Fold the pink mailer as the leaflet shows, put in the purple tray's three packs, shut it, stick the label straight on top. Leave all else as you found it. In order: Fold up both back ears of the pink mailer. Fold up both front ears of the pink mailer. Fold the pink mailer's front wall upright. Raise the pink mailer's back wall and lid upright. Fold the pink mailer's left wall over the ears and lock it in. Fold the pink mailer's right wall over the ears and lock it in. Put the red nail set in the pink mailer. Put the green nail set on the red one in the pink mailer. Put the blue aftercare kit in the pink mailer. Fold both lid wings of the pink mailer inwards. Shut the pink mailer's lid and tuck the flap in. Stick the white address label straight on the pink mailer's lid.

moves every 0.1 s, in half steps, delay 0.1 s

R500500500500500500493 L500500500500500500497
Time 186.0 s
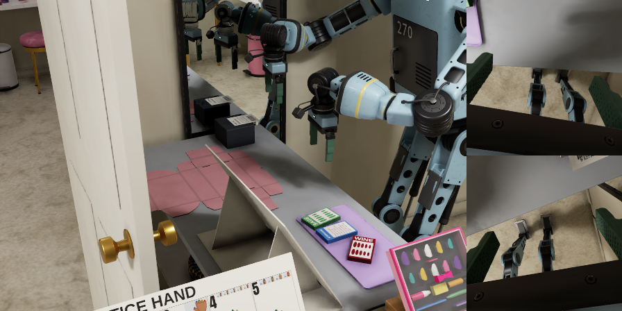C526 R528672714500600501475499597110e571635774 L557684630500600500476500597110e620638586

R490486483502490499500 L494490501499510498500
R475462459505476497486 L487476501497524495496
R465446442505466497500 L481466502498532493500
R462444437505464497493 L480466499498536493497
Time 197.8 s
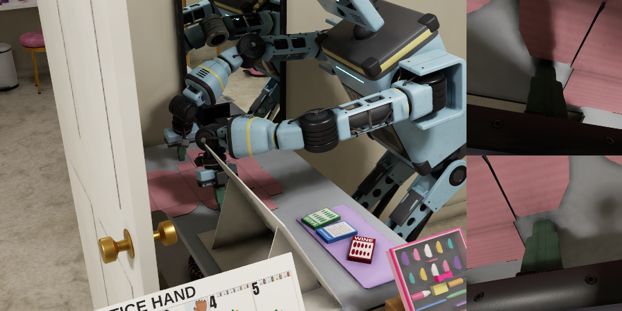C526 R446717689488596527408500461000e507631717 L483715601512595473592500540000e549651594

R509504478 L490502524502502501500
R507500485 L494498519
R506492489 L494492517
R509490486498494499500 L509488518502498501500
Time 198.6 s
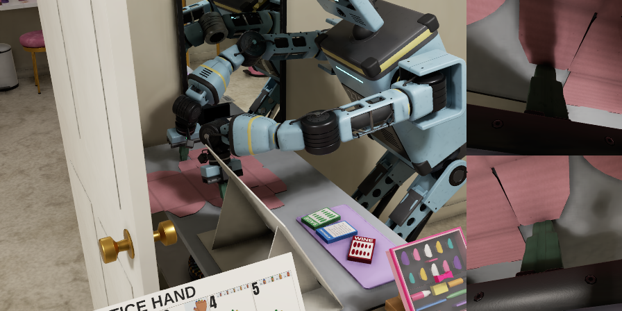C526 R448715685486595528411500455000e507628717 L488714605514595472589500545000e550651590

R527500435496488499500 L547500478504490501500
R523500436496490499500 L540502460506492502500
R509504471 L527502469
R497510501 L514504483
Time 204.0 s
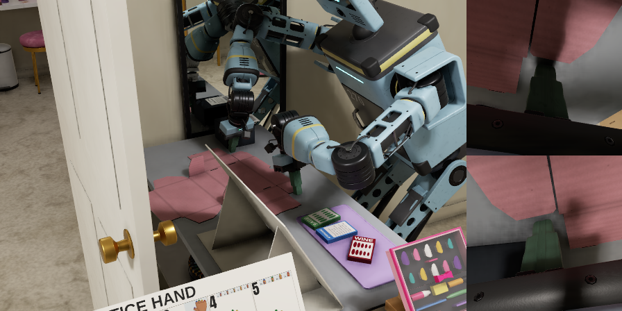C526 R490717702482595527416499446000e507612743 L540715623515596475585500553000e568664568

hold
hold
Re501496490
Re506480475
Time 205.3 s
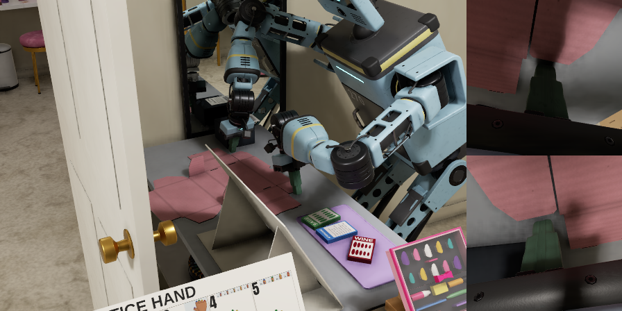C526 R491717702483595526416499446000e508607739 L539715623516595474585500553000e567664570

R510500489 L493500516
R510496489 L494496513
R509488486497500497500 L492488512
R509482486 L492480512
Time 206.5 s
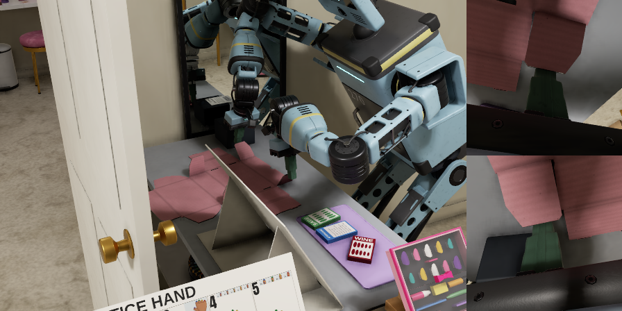C526 R496706696485596523415500447000e511602740 L535706631508599486585500553000e565662571

R536508442493500496500 L467506550529500520500
R536514442495500496500 L468514555531500521500
R531524449495500496500 L469526549532500519500
R526536458495500496500 L475536538530500518500
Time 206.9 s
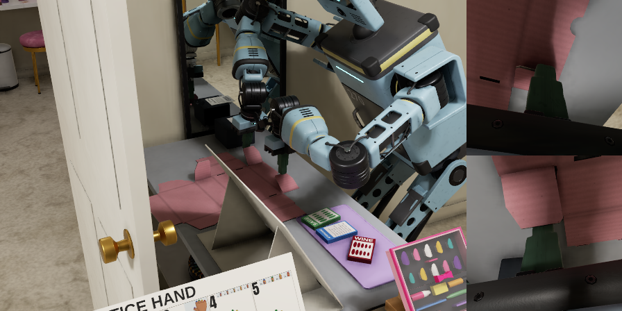C526 R503707685488597519415500447000e510604733 L528707642495600507585500553000e566666571

R518538472495500496500 L484534524524500516500
R506534487494500498500 L492526512517500512500
R498524499 L497516503509500505500
L497508501504500501500
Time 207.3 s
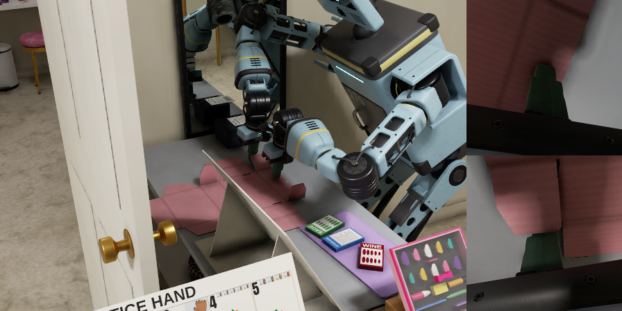C526 R506715679490598515415500447000e508610728 L524714648484595525585500553000e573674569

R500504500
hold
hold
hold
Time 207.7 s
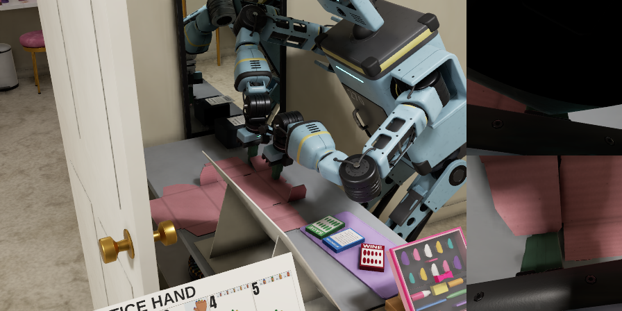C526 R506716679490598515415500447000e508611728 L524715648484595526585500553000e573674569

R498500508504506501500 L503474490496508499500
R494500519510514503500 L505438478490520497500
R491500527515518507500 L511428459487522494500
R491502527514520509500 L519444443486516491500
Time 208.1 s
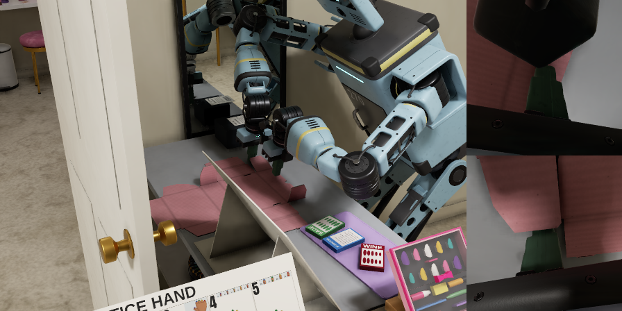C526 R506716681490598519413500451000e508611727 L525708646486596524588501547000e571670568

R494502519511514506500 L527462425486508491500
L532474414485502493500
L533482412484500493500
L535488411484500493500
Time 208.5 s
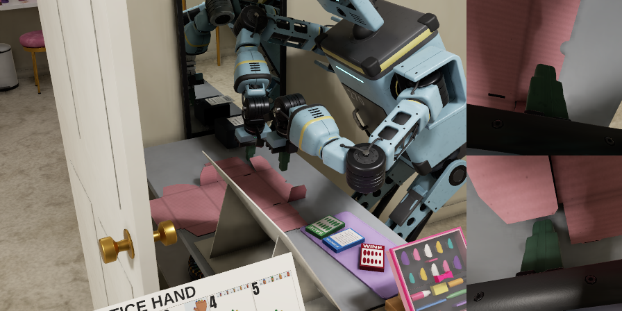C526 R504717685488596527409500459000e509610725 L530699631493599515591500540000e575662560

L537496411484500493500
L538502409484500493500
L533522424484500493500
L527548444485500493500
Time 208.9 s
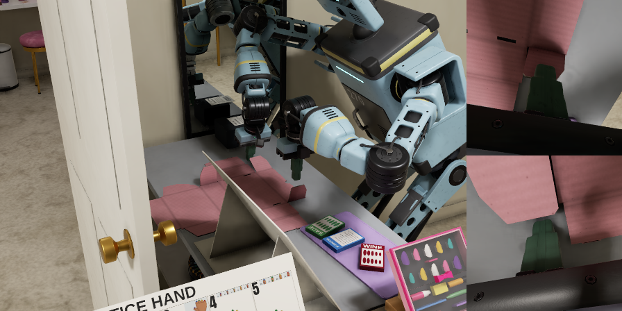C526 R504716685488596527409500459000e509610725 L539698609499600501591501540000e588658549

L511548491489496494500
L493528546497488497500
L478508573498490499500
R497500501 L472498567500496500500
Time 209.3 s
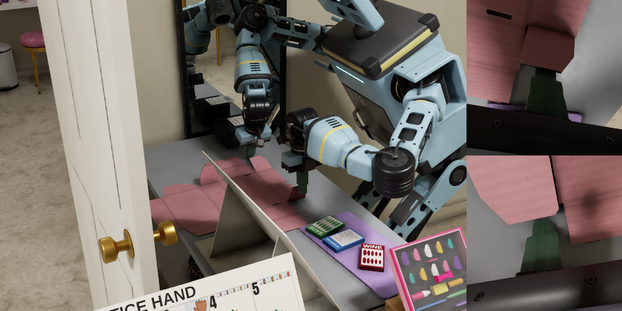C526 R504716685488596527409500459000e509610725 L541706609502600496590500544000e586661552

L471502558507498504500
L471514556515500507500
L475526551518500510500
L480536542518500510500
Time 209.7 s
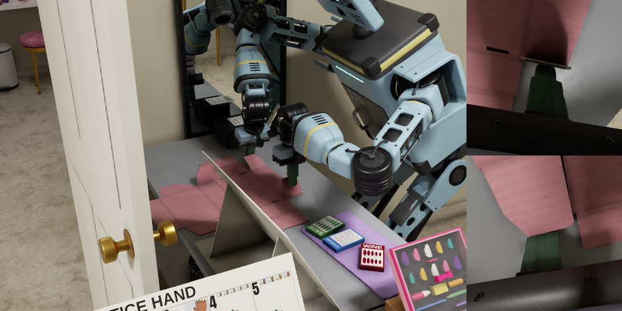C526 R504716685488596527409500459000e509610725 L534707623500600500589500546000e577665560

L485534527515500507500
L493530515509500505500
L498522506
L499516502
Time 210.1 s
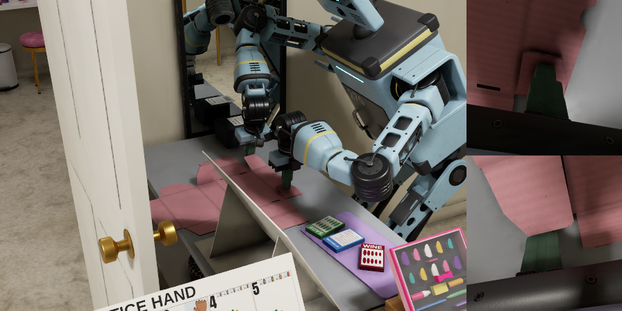C526 R504716685488596527409500459000e509610725 L531714629495599510589500546000e579670561

L500516500
hold
hold
hold
R497496497494498498500
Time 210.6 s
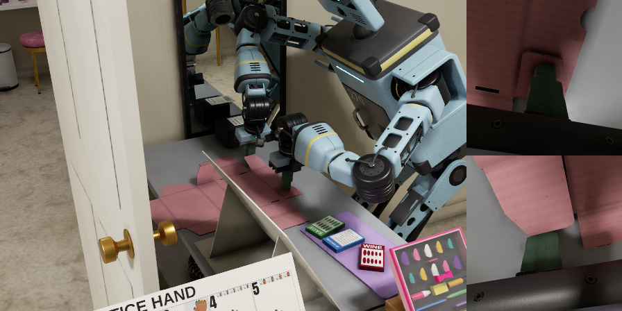C526 R504716685488596527409500459000e509610725 L531714629494599511589501546000e579670561

R495492496487494494500
R491488495484492493500
R491488495484492493500
R495492490485494493500
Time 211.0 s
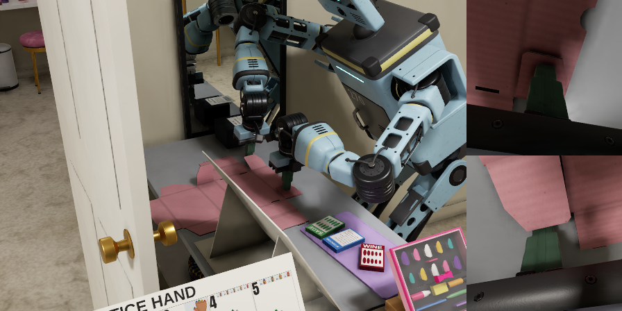C526 R504715684491598519410500456000e508610731 L531714629494599511589501546000e579670561

R501496484487498494500
R504496482489500494500
R504490487493500496500
R506486483495500496500 L499516502
